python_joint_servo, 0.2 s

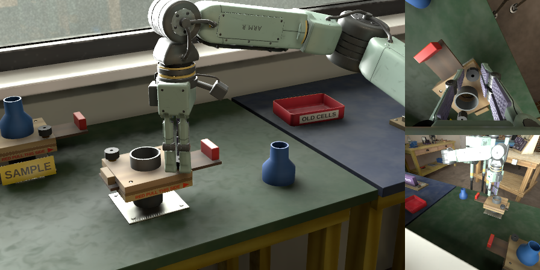R joints -13 101 -78 96 -77 101 -146, 466 453 104, -1 0 -100, -97 23 1, 35. Torso joints 618. Camera -446 494 542, 91 -8 -40, -10 -100 -2
arm.servo_j([-0.226, 1.766, -1.353, 1.667, -1.345, 1.762, -2.545])
arm.gripper.move(0.035)
torso.move(0.618)

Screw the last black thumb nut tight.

arm.servo_j([-0.230, 1.752, -1.342, 1.665, -1.357, 1.777, -2.770])
arm.gripper.move(0.016)
